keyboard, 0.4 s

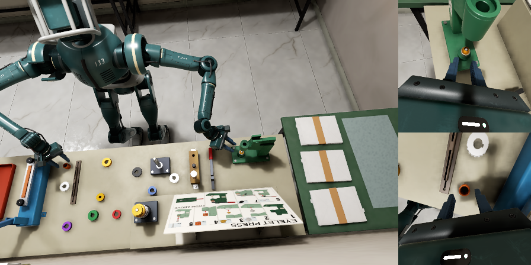R -755 1107 322, 14 97 -21, -84 0 -55, 46. L 114 1075 381, 69 68 -25, -34 0 -94, 28. Base. Camera 1159, -4 92 39, 100 5 0

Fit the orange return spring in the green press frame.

R> d4 f21 s8
